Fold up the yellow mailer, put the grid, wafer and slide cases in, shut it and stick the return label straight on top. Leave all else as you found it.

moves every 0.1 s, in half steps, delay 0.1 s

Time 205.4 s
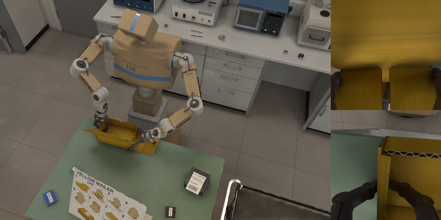C552 R399904518493598484596502474005t500488644i500510645e372809565 L450906502428565522471500404126t500579643i500422644e544837517

R501490503495500482500
R499490502496500485500
R501492503498500489500i500494498
hold
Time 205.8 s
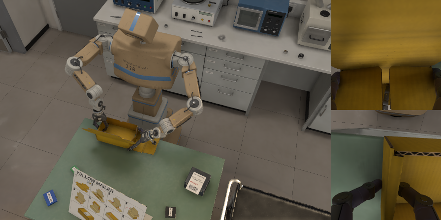C552 R399903518503598481596492474005t500488644i500510646e366809568 L450906502428565522471500404126t500579643i500422644e544837517

Rt500506498
hold
Rt500509497i500490496
R501498503t500518491i500477487
R501500503t500527484i500465475
Rt500528484i500464474
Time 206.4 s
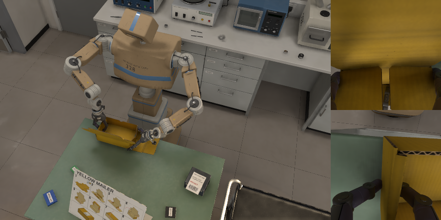C552 R399902518505598481596490474003t500488644i500508646e364809569 L450906502428565522471500404126t500579643i500422644e544837517

R502500501t500528484i500463474
hold
hold
hold
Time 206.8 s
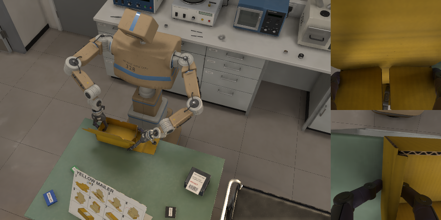C552 R399903518505598481596490474002t500489644i500508645e364809569 L450906502428565522471500404126t500579643i500422644e544837517

R501500503
R501504503
R501508503
R502508501
hold
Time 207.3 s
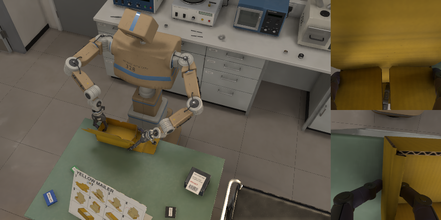C552 R399904518505598481596490474002t500489644i500508645e364810568 L450906502428566522471500404126t500580643i500422644e544837517

hold
hold
L505496503t500485506i500526508
L513494502501500503500t500501500i500500501
Rt500526485i500462473 L519492501t500502499i500498499
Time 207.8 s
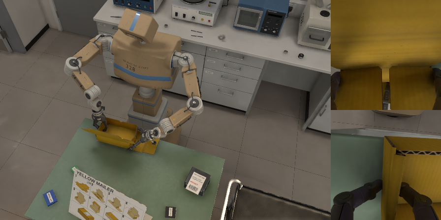C552 R399904518506598480596489474002t500490644i500508645e364811568 L451906502428565522471500404126t500580643i500422644e546837517

L523492498501500503500t500503497i500496497
L520492499502500504500t500511492i500489492
L520494499502500504500i500490493
L518494498499500504500t500506495
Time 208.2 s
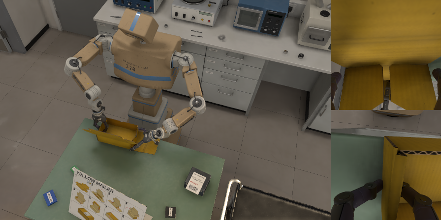C552 R400904517506598480596489474002t500490644i500509645e365811568 L455905502426563523471500404126t500588638i500415640e550837518

L517494500499500504500t500501499
L511496502
L503496502
Ri500461472 Lt500499501
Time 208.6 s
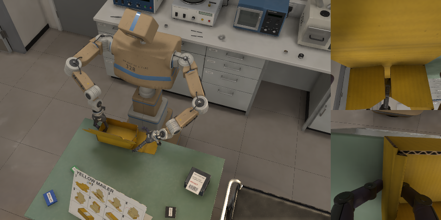C552 R400904517506598480596489474002t500490644i500509645e365811568 L458905501424561523471500404126t500591635i500410636e552837518

hold
L500492507t500494505i500505504
L505462528499502502500t500488508i500511508
L508430549497502505500t500487508i500511508
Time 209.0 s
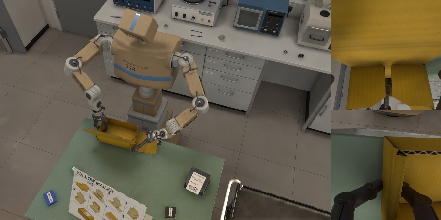C552 R400904517506598481596489474002t500490644i500509645e365811568 L458902503424561523471499404126t500586640i500414639e554836519

L491416559496502509500t500487506i500512507
L468422555495504511500t500491503i500513504
L433444542495504511500t500493502i500513503
L409464528493504510500i500511501
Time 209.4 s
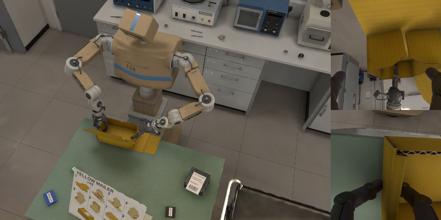C552 R400904518505598480596489474002t500490644i500509645e365811568 L452887513421557522469493405125t500572646i500430646e558833520

Rt500525486i500461471 L398474526493504510500t500497500i500512500
L395472531495502511500t500495500i500505500e421506481
L396478533496502509500t500490500i500505500
L397488532494502508500t500492501i500505501
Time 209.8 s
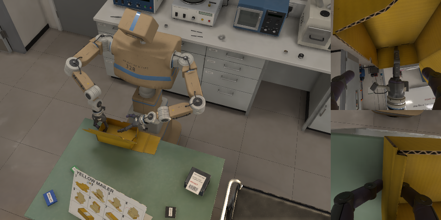C552 R400904517506598481596489474002t500490644i500509645e365810568 L431882519418552522468488406109t500565646i500439647e543834516

L396502529496500507500t500487503i500525501
L397510525496500507500t500499500i500501500
L413510521t500500499
L433510520i500493499
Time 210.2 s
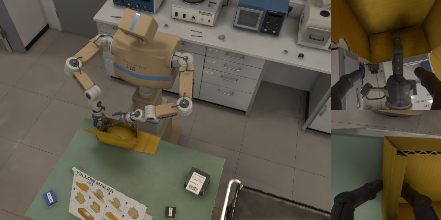C552 R399904517506598481596489474002t500490644i500509645e365810568 L411884524416549522467485407094t500558647i500447648e525838517

L458514515497498501500t500500499i500495499
L477518509
L491520503
L496518502
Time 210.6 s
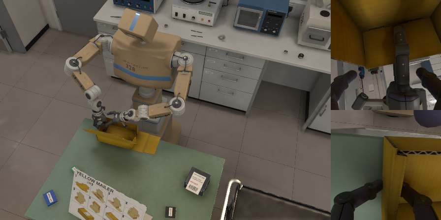C552 R399904518506598480596489474002t500490644i500509645e365810568 L404887526416549521467484407099t500558646i500443647e518841518

Rt500524487i500461470 L499512494
L498504489i500499500
L496500488
L497502491
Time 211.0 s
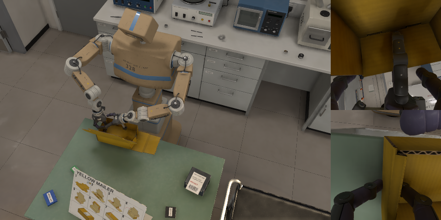C552 R399904517506598480596489474002t500490644i500508645e365810568 L404890524415549521468484407099t500558646i500442647e517841519

L499506494
L500510500
L502510501
L503514502
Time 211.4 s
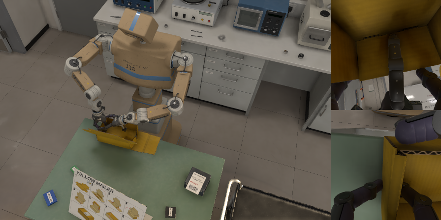C552 R399904518506598480596489474002t500490644i500508645e365810568 L403891523415549521468483407100t500559646i500442647e516842519

L503518502
L503520502
L504520501
hold
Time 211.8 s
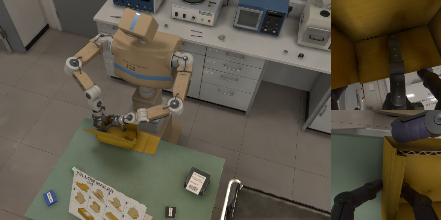C552 R399904518506598480596489474002t500490644i500509645e365811568 L403892523414548520467480407101t500560646i500442647e516843520

Ri500460469 Lt500498501
Lt500497501
L506514499
L507506497t500496501
L507496497506496494500
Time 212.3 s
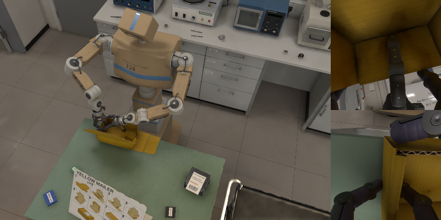C552 R399904518506598480596489474002t500490644i500508645e365811568 L403892523414548520467480408101t500560646i500442647e516843520

L507488497
L508482498
L510484499
L509488501503498499500
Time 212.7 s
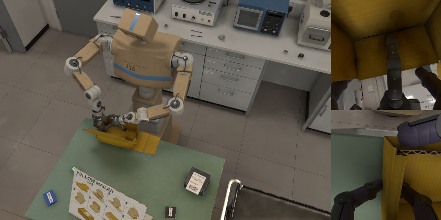C552 R399904517506598481596489474002t500490644i500508645e365810568 L404890522415549519469483407098t500557647i500442647e517841519

L506494502t500501499
Lt500502499
hold
hold
L501500503
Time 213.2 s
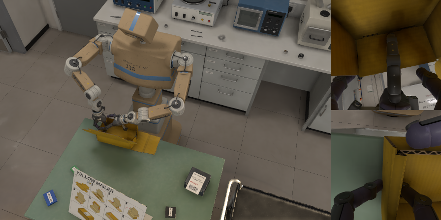C552 R399904517506598480596489474002t500490644i500508645e365810568 L405889522415549519469483406100t500559646i500442647e518841519

L501504503
L499510504
Rt500524488i500460468 L499512502
L501512503
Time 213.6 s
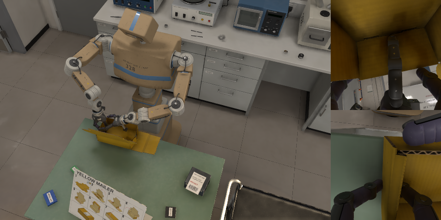C552 R399904518506598480596489474002t500490644i500508645e365810568 L404891522415549519469483406100t500559646i500442647e518842519

L502514501
L503518502
L503520502
L504520501t500499501
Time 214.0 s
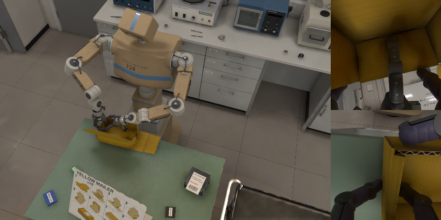C552 R399904518505598480596489474002t500490644i500508645e365811568 L404892522414548518469481407101t500560645i500442647e518844520

L503518499
hold
Lt500498501
Rt500522488i500462470
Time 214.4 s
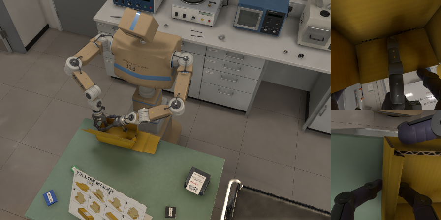C552 R399904518505598480596489474002t500490644i500508645e365811568 L404892522414547518469479407101t500559646i500442647e518844520

R499504504501500506500t500519491i500465475 Lt500498501
R499504504502500508500t500517492i500468477
R499506504503500509500t500516493i500470479 Lt500498501
R499506504503500509500t500515494i500471481
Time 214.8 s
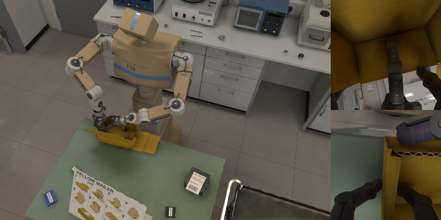C552 R399904518501598481596494474002t500489645i500508645e367810567 L404892522414547518470479407101t500559646i500442647e518844520

R499506504503500509500t500514494i500472482
R499508504503500509500t500513494
R499508504503500509500i500473483
R499508504503500509500t500513495i500474484
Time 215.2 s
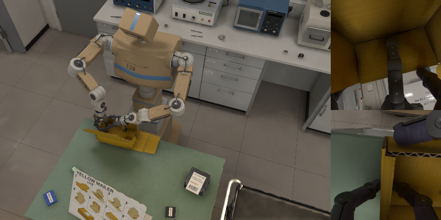C552 R400905517495598483596500474003t500488645i500508644e372810565 L404892522414547518470479407101t500559646i500442647e518844520

R498508503503500507500
Ri500475485 Lt500497500
hold
Rt500515494
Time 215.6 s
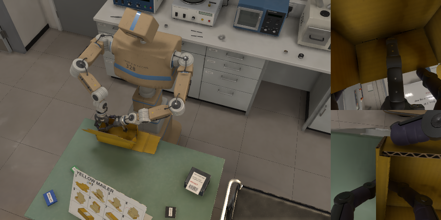C552 R400905517493598484596503474003t500488645i500507644e374810564 L404892522414547518470480407100t500559646i500442647e518844520

hold
hold
L503516502
L503518502i500501500
L503520502t500497501
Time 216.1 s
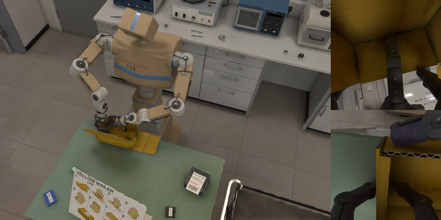C552 R400905517493598484596503474003t500488645i500507644e374810564 L404892522414547518469480407101t500559646i500441647e518844520

hold
Ri500476486
hold
hold
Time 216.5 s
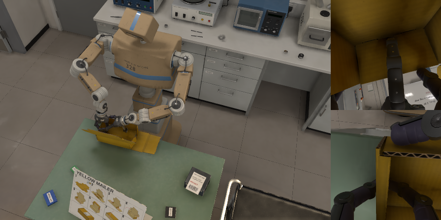C552 R400905517493598484596503474003t500488645i500507644e374810564 L404892522414547518469479407101t500559646i500442647e518844520

hold
R497506505501502503500t500513495i500478488
R497506505501502506500t500511496i500481490
R497506505503500507500t500510496i500483491 Lt500496502
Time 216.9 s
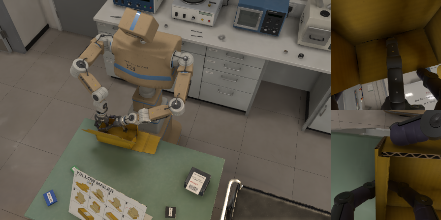C552 R400905517491598484596504473003t500487646i500507644e375810564 L404892522414547518470479407101t500559646i500442647e518844520

Rt500509496i500484492
R497506505502500504500t500509497i500485493
R497506505501500506500t500508497i500486493 L502520501t500495501
R497506505502500504500i500487494
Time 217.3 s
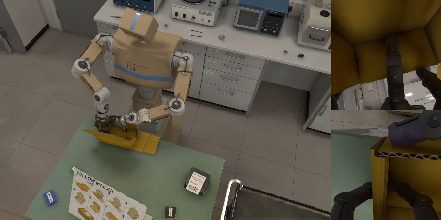C552 R400905517488598485596508473003t500487646i500507644e377810563 L404892522413547518470479407100t500559647i500442647e518844520

hold
R494506506t500508497i500488495 Lt500496500
Re506496499
hold
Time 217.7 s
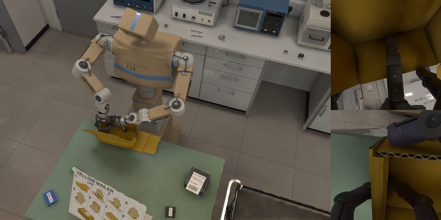C552 R400905517488598485596508473004t500487646i500508644e378810563 L404892522413547518470479407100t500559646i500442647e518844520

Ri500488495
hold
hold
L503522502
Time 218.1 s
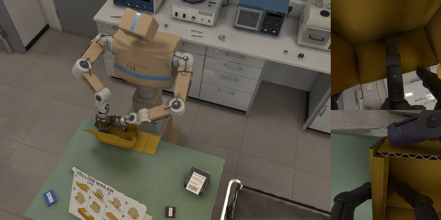C552 R400905517488598485596508473004t500487646i500508644e378809563 L404892522413547518470479407100t500559646i500442647e518844520

hold
Lt500495501
hold
Ri500489496
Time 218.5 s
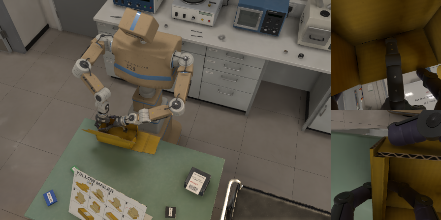C552 R400905517488598485596508473004t500487646i500508644e378809563 L404892522413547518470479407101t500559646i500442647e518845520

L502520501
L502510501i500502500
L501500503
L501492503
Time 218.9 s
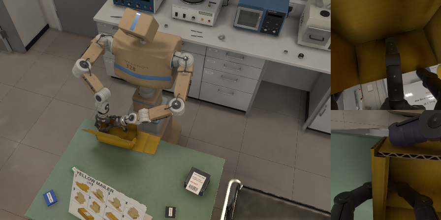C552 R400905517488598485596508473004t500487646i500508644e378809563 L404892522414548518470480407100t500558646i500441646e518844520

R496500507 L499488504
R496498507 L500484507
R497498505 L502484508t500501500
Lt500504499i500501500
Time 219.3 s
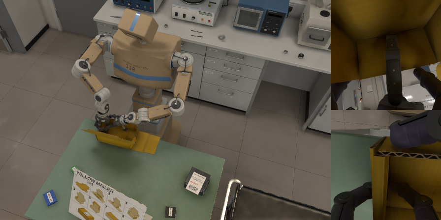C552 R399905518488598486596508473004t500487646i500508644e378809563 L404890522415549519469483406095t500555647i500443646e518842519

Li500499500
Li500499500
hold
Rt500507498i500492497 L501496503
Rt500502499i500497499 L509488501
Rt500499500i500501500 L518480498
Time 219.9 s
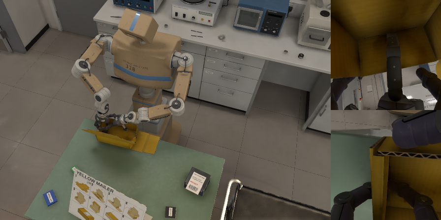C552 R399905518487598486596509473004t500487646i500508644e378809563 L405889522415549519469483406099t500558646i500442647e519842519

Rt500497500i500503500 L527474496
R501496503t500495500i500505500 L531470494
R501484503t500485500i500518501 L536466493e532474488
R501468503t500487500i500519502 L542464492
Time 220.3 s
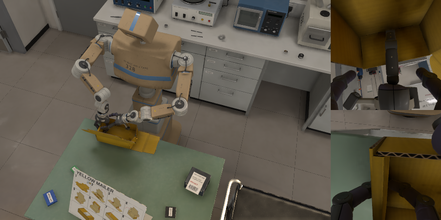C552 R399905518487598486596509473010t500484646i500511645e378809563 L409885521415549519469483406099t500558646i500442647e523840517

R501456503t500491500i500514502 L544464491
R498450503t500498500i500506501 L540466491
R495440504i500501500 L525478495
R492432504 L510488499
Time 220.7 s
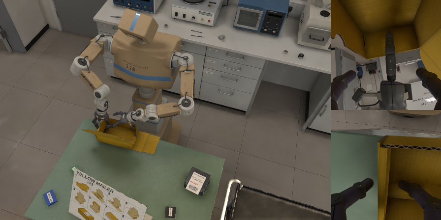C552 R399896518487598485596509473040t500471646i500528647e376802565 L419878518415549519469483406099t500558646i500442647e533834515

R486430507
R474430509
R457434514e477448528
R446446519e472452532
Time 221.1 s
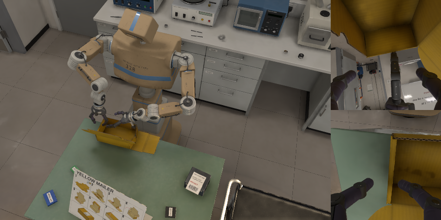C552 R396884519487598485596509474039t500472646i500528646e374795568 L419877518415549519469483406099t500558646i500442647e533834515

R461466515e481472521
R483486508
hold
L502498501
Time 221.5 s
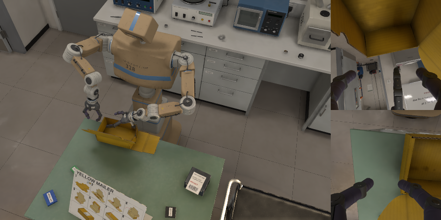C552 R388877521487598485596508474039t500472646i500528646e369788573 L419877518415549519469484406099t500558646i500442647e533834515

hold
hold
R506500502501492498500t500488500i500512500 L509490497513492499500t500487500i500512500
R510500499502484497500t500482500i500518500 L518480491526482498500
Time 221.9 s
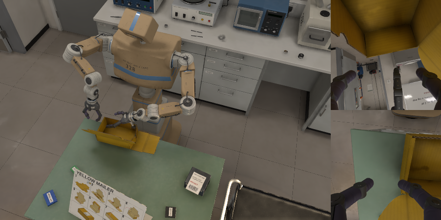C552 R388877521487598486596509474040t500471646i500528646e369788573 L419877518415549519469484406099t500558646i500442647e534834515

R513500499502480497500 L523476487530478498500t500489500i500512500
R512500501501478496500 L523476487530478498500i500505500
R512502501502478494500 L522478488532478500500t500498500i500505500
R510502499502480494500 L521480487532478500500t500497500i500504500
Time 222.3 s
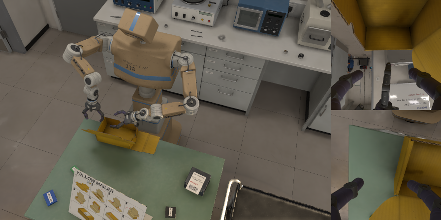C552 R391877520492599485599506489074t500454646i500545647e368789573 L424873515413547516485506401074t500545646i500455647e540835516

R510502499501480496500i500501500 L521482487532478500500t500502500i500508500
R512500501499480494500 L521482487532478500500t500487499i500527496
R512500501499480494500 L521484487532480500500t500494500i500508500
R512500501501480496500 L519484486532480500500t500499500i500494500
